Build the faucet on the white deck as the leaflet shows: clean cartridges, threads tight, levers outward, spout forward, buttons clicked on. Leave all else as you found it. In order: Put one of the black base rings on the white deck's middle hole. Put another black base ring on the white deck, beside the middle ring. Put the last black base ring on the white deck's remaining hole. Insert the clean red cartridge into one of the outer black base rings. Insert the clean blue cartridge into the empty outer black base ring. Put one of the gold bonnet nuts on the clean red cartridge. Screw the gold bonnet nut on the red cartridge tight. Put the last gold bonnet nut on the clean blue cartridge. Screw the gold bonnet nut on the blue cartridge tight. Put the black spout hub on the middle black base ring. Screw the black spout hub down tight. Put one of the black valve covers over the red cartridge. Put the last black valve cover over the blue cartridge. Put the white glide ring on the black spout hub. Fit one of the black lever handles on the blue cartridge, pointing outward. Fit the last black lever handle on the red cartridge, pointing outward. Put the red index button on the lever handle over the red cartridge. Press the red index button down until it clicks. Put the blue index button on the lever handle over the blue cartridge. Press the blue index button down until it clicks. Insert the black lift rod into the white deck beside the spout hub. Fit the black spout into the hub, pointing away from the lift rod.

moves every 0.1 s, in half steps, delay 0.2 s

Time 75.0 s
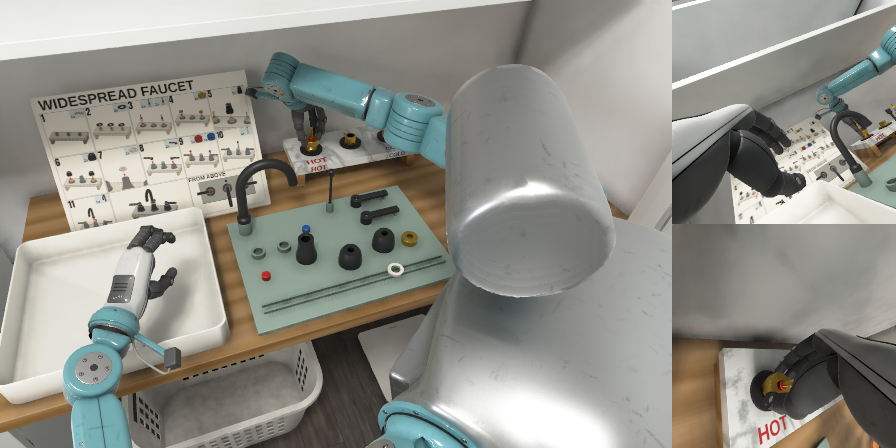C543 R484651488506600493548503588027t516526624i521567625m504568625e535609436 L431639378516552584508584447040t515481624i521425625m504426625e453652263

R501504496508468509500t500499500i500501500e566516542
R500504497504436507500t500499500i500501500m500502500
R500504497501406504500t499498500i500502500m500502500
R501500496500392503500t499496500i500505500m500506500e605506543
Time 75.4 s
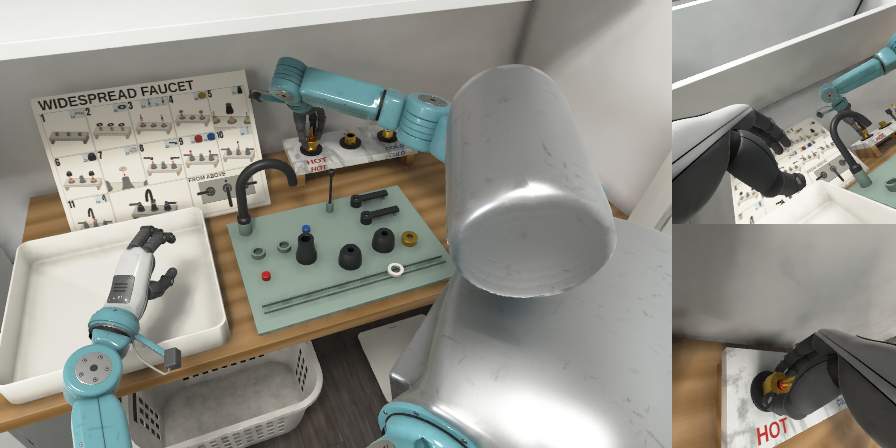C543 R484652487502600499538500593030t517524624i521569625m504569626e544612442 L431639378516551584508584447040t515481624i521425625m504426625e453652263

R503500494499390501500t499495500m500504500
R501498496499390501500t499497500
R501498499499390501500
R503498500499394501500
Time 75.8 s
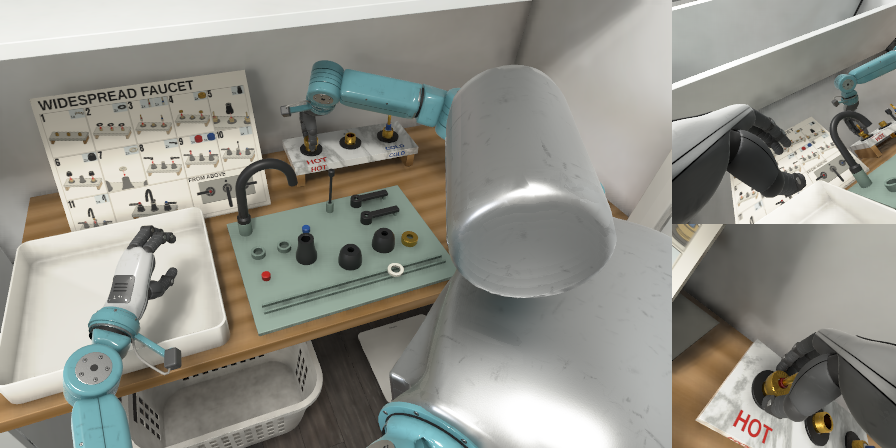C543 R485652487501600500467500594039t516520624i521573625m504574626e565614451 L431638378516551584508584447040t515481624i521425625m504426625e453652263

R501498501499398501500
R501498501499400501500
R501498501501400501500
R501500501501408501500
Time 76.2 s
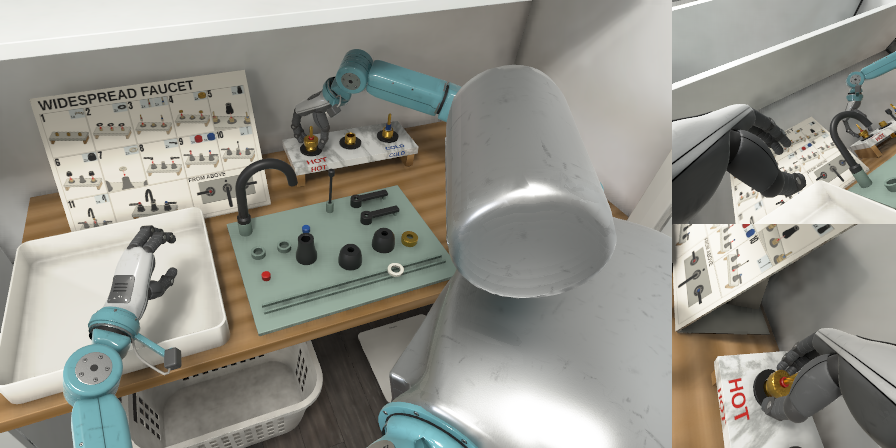C543 R485652486501600500411501545041t516519624i521574625m504574626e574616452 L431638378516551584508584447040t515481624i521425625m504426625e453652263

R501500501500422500500
R500500500500434500500
R500498500501458501500
R500500500500482500500
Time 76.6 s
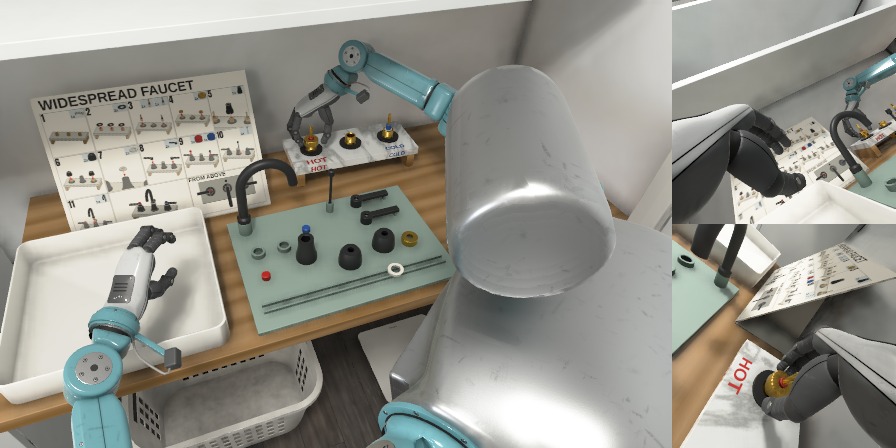C543 R486652486500600500402500482041t516519624i521574625m504574626e563615450 L431639378516552584508584447040t515481624i521425625m504426625e453652263

hold
R501500501501500499500
hold
hold
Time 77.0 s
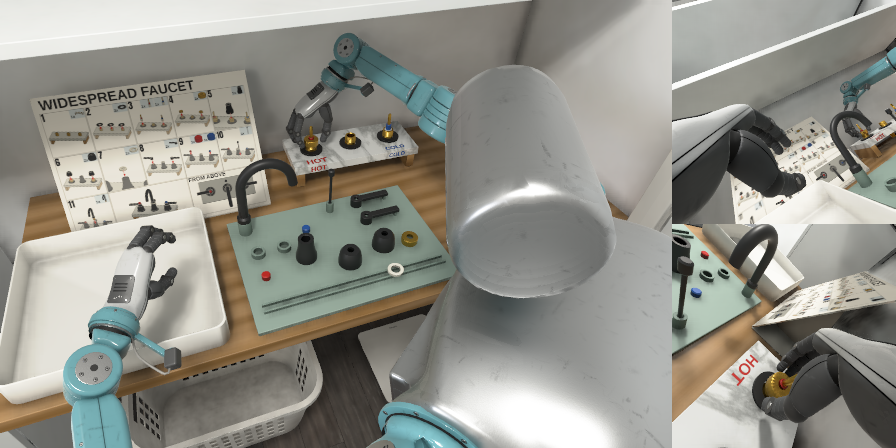C543 R486652486500600499407499463041t516519624i521574625m504574626e554612447 L431638378516552584508584447040t515481624i521425625m504426625e453652263

Rt500502501i500498500m500498500
Rt500505501i500495500m500494500
Rt500505500i500495500
Rt500506500i500495500m500494500
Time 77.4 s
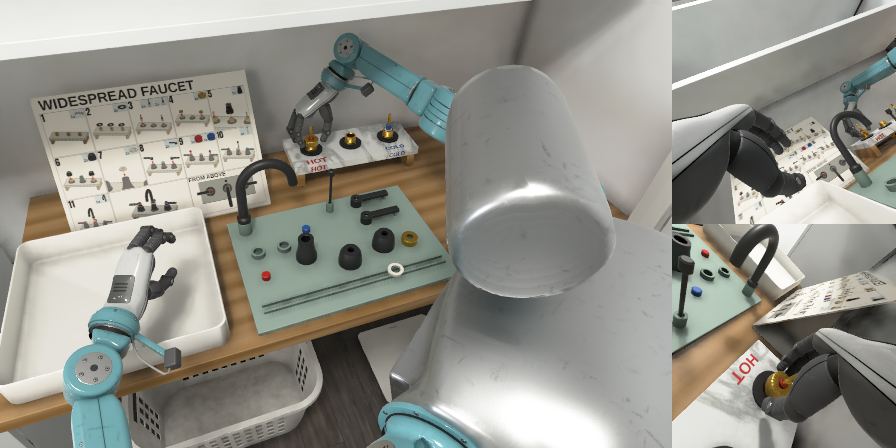C543 R486652486500600500407500463040t516519624i521574625m504574626e554612447 L431639378516551584508584447040t515481624i521425625m504426625e453652263

Rt499506500i500495500m500499500
Rt499500500i500499500m500498499
Rt500507498i500495499m500495498
Rt501515495i500490497m500492497
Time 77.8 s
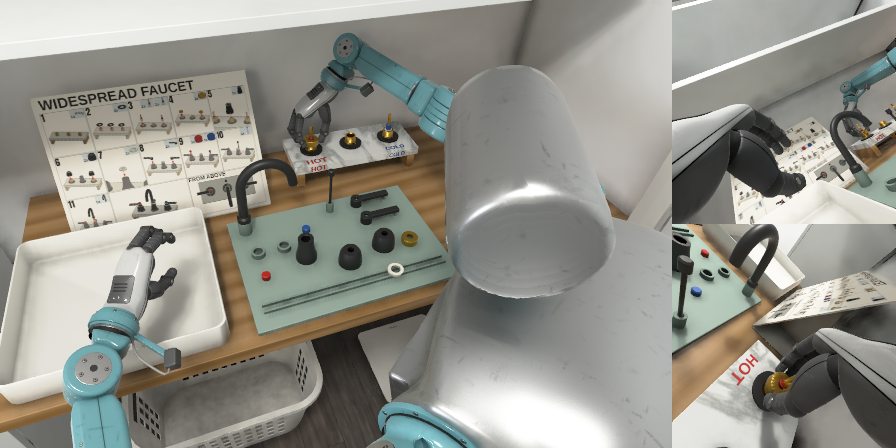C543 R486652486500600500407500463030t515525625i521569626m504570626e554612447 L431639377516551584508584447040t515481624i521425625m504426625e453652263

R500502500500502500500t501519494i499487496m500491497
R499500501500516500500t501514496i499490497m500493498
R500500503500536500500e559512518
R500500503500562500500t501515496
R500500500500584500500t500518495i500489497m501493498
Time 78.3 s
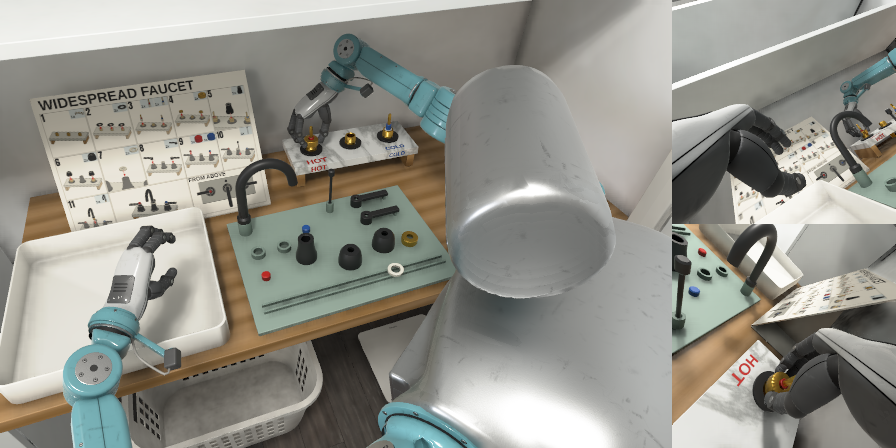C543 R486652486500600500406500467027t516526624i521567625m504569625e556613448 L431639377516551584508584447040t515481624i521425625m504426625e453652263

R499500501501596501500t500520494i500487496m501492497
R499502501500598503500i499487496m501491497
R499500501500600503500t501520494e513506502
R500500503500606500500
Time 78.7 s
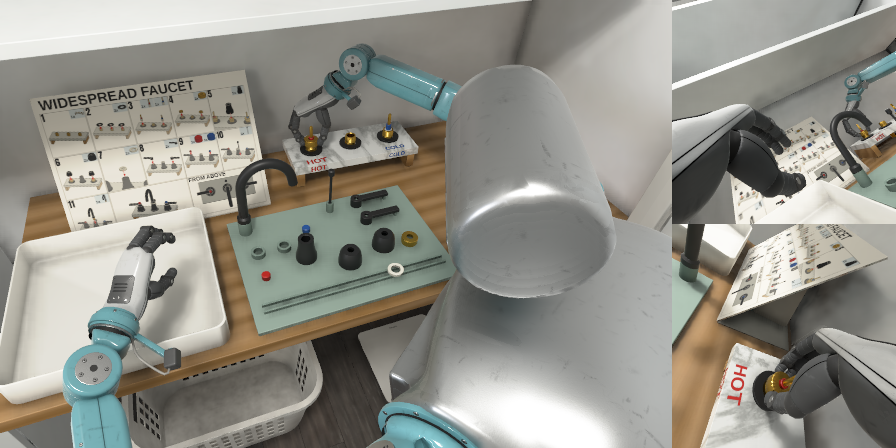C543 R485652486501600500402501521027t516526624i522567625m504569626e572615452 L431639377516551584508584447040t515481624i521425625m504426625e453652263

R500500503500608500500
R500500503500608500500
R500500503501610499500
R501500504501610499500e407484473
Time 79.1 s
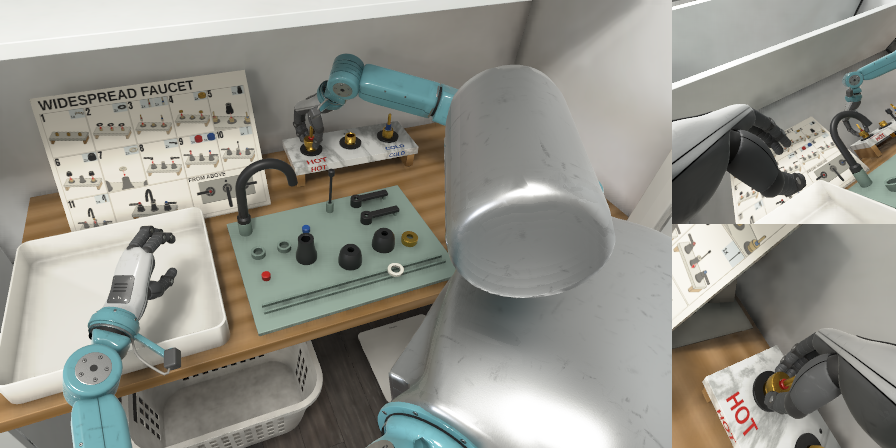C543 R484652486500600499442501581027t515526624i521567625m504569625e570616452 L431639378516551584508584447040t515481624i521425625m504426625e453652263

R503500503501604499500t501518495i499489497m500492497
R503500503501596499500t502519494i499488497
R503500500501574499500t501518495i499490497
R503500500501538499500t501520494i499488497
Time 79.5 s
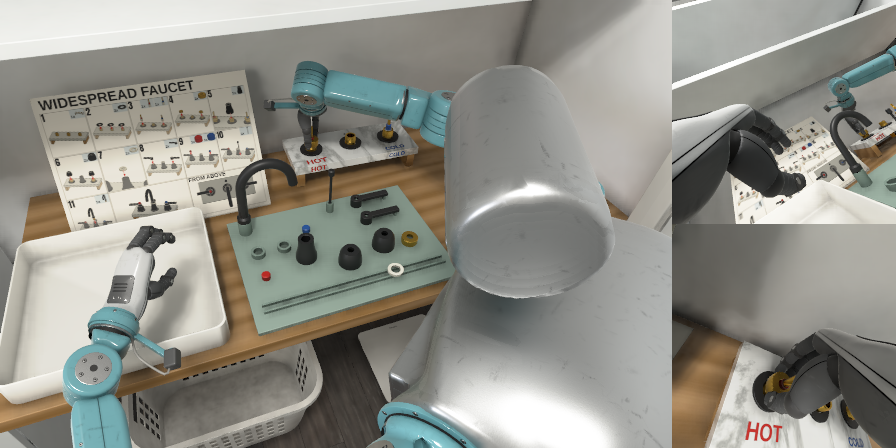C543 R484652487500600500507500600027t516526624i521567625m504569625e552614446 L431639378516552584508584447040t515481624i521425625m504426625e453652263

Rt500521494
hold
Ri499487496
Rt500512497i500493498m500495499
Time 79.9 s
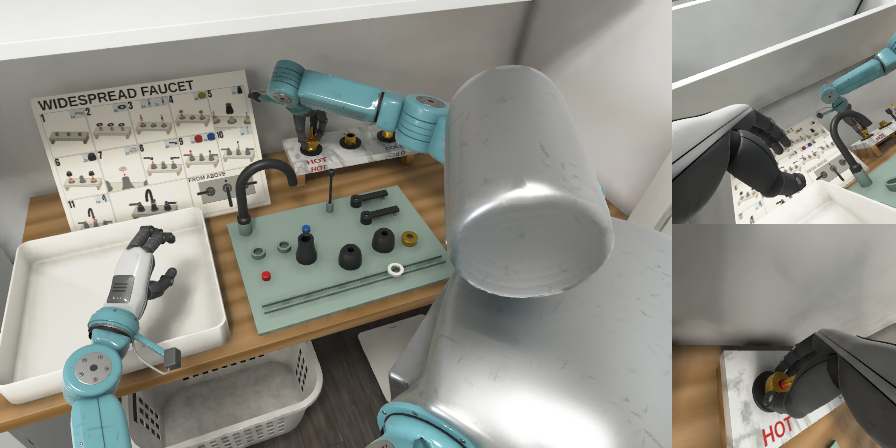C543 R484652487500600501548499588027t517526624i521567625m504568625e541612440 L431639378516552584508584447040t515481624i521425625m504426625e453652263

Rt500501500i500499500m500499500
R501500499499490501500t500499500i500501500m500501500
R501500499499478501500t500499500i500502500m500502500
R501500499499456499500t500499500i500502500m500502500
R500500497499424499500t499498500i500502500m500503500e580506539
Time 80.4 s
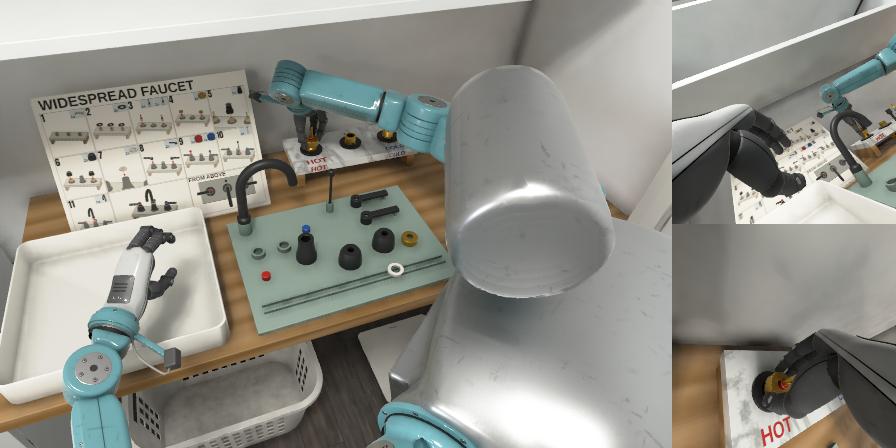C543 R484652487500600501544500590030t517524624i521569625m504570626e542613441 L431639378516551584508584447040t515481624i521425625m504426625e453652263

R500502497499400501500t499495500i500504500m500504500
R501502496499390501500t498496500
R501500496499388501500
R500498497500388500500e578500517
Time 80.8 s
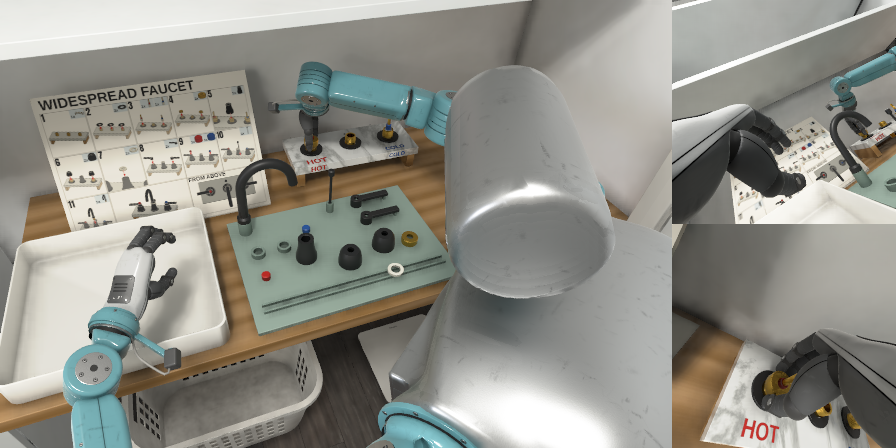C543 R485652487500600500489500599037t517521624i522572625m504574626e556614448 L431639378516551584508584447040t515481624i521425625m504426625e453652263

R501498499499390501500i500501500
R501498499499394501500
R503498500499398501500
R501498501499400501500
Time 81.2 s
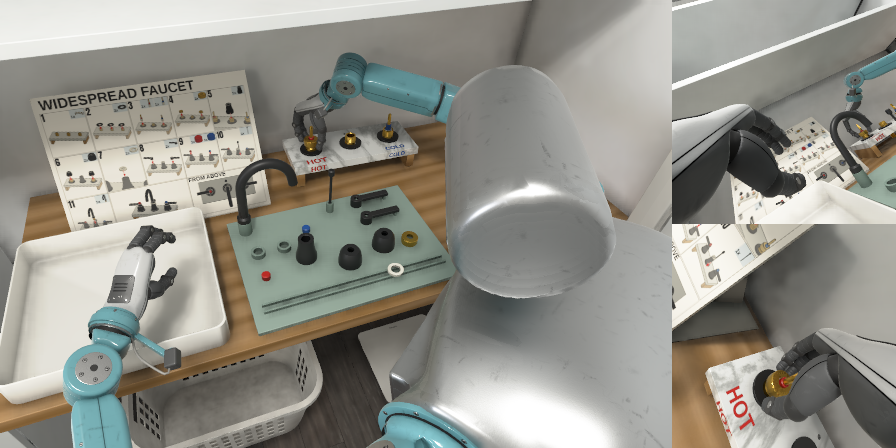C543 R485652486501600500421501562040t515519624i522574625m504575626e572615452 L431638377516551584508584447040t515481624i521425625m504426625e453652263

R501498501500402503500
R501500501500414503500
R500500503500428500500
R500500500501442499500
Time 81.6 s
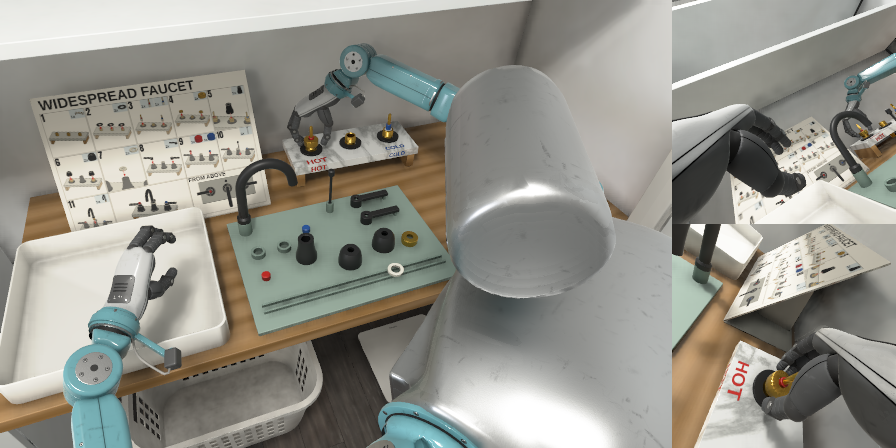C543 R486652486500600500400500496041t515519624i522575625m504575626e569616451 L431639378516552584508584447040t515481624i521425625m504426625e453652263

R500500497501468501500
R503500500500490500500
R503500503
R499500501501500499500
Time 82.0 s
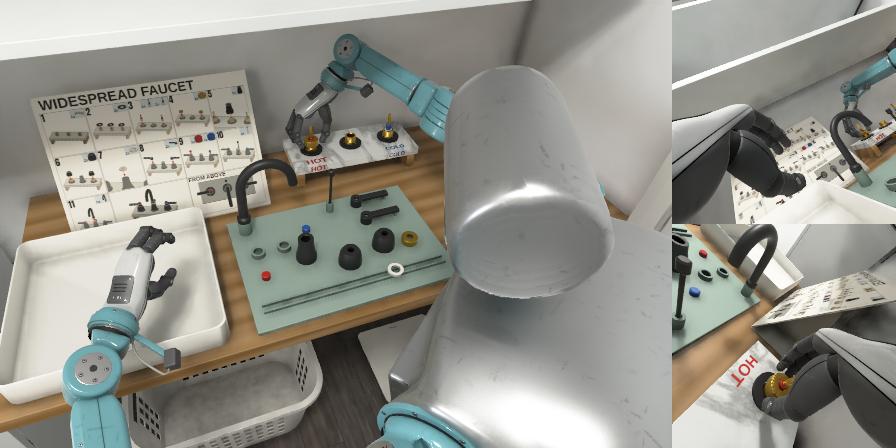C543 R486652486499600500407499463041t515519624i522575625m504575626e555613448 L431639377516552584508584447040t515481624i521425625m504426625e453652263

hold
hold
hold
Rt500501500i500499500m500498500
Rt500505500i500495500m500494500
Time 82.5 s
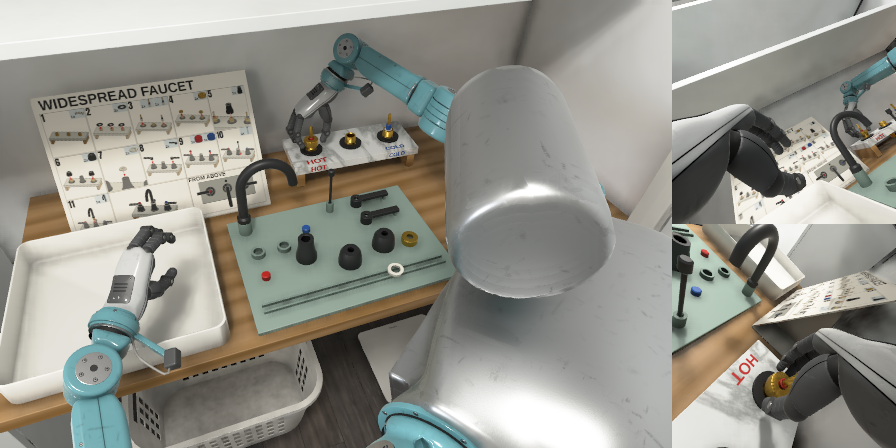C543 R486652486500600500407500463041t515519624i522575625m504575626e554612447 L431639378516552584508584447040t515481624i521425625m504426625e453652263

hold
Rt500505500i500495500m500494500
Rt500504500i500495500m500499500
Rt500499500i500495500m500500499
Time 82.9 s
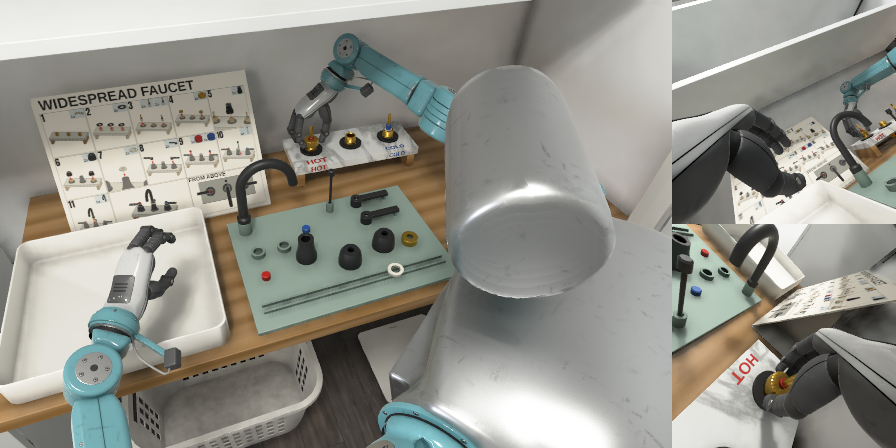C543 R486652486500600500407500463032t515523624i522570625m504570626e554612447 L431639378516551584508584447040t515481624i521425625m504426625e453652263

Rt500505499i499497499m500496499
Rt501513497i499493498m500493498
Rt501516496i499491497m501492498
R501500501500514500500
R501500501500534500500t501515496i500490497
R501500501500560500500t501516496e580518523
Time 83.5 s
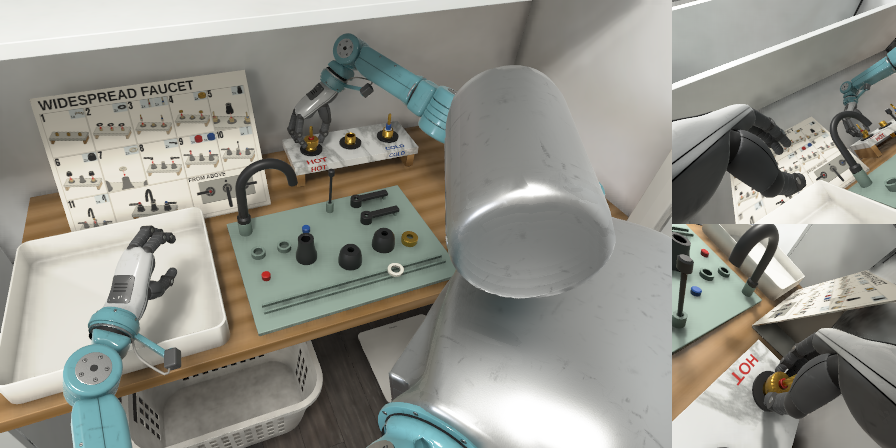C543 R486652486500600500407500464028t515525624i521567625m504569626e554612447 L431639378516551584508584447040t515481624i521425625m504426625e453652263

R500500500500582500500t501518495i499488497m500491497
R500500500500596500500t501521494i499487496
R499502501501598501500i499486496m500490497
R499502501501600501500t502521494
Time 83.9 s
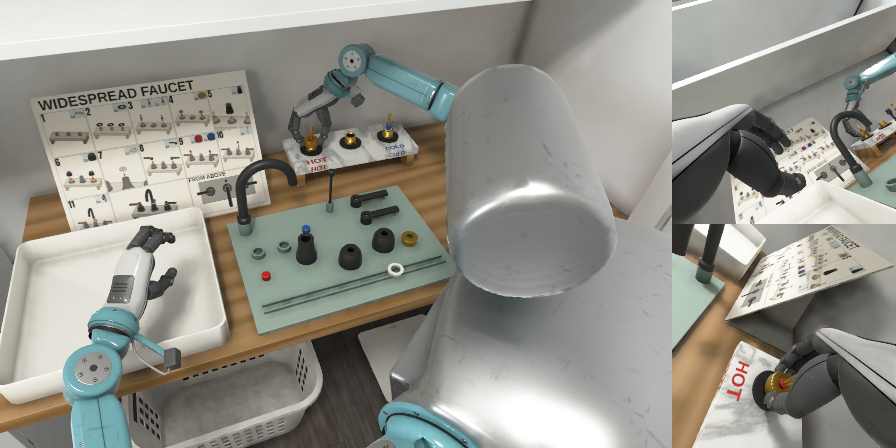C543 R485652486501600500401501510027t515526624i522567625m504569626e568615451 L431639377516551584508584447040t515481624i521425625m504426625e453652263

R500500503499604501500
R500500503499608501500
R500500503500610500500
R500500503501610499500
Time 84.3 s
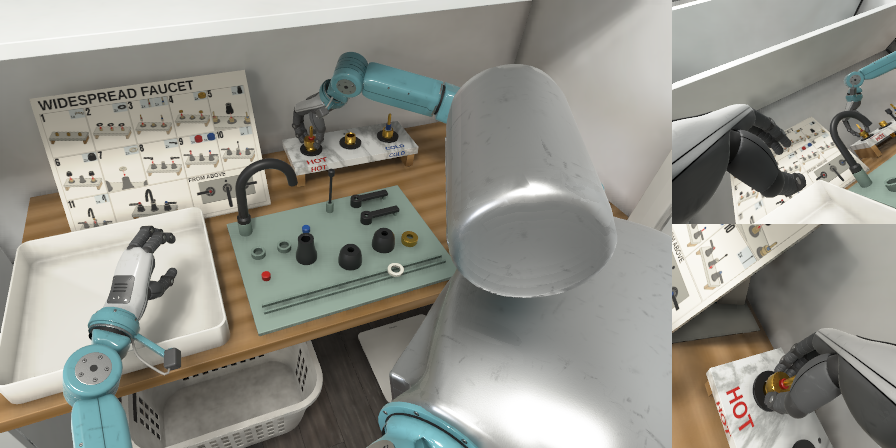C543 R485652486500600499433501574027t515526624i522567625m504569626e573615452 L431639378516551584508584447040t515481624i521425625m504426625e453652263

R501500504501610499500
R501500504501606499500
R503500503501596499500e403484457
R503500500501576499500t501517495i498491497m500492497
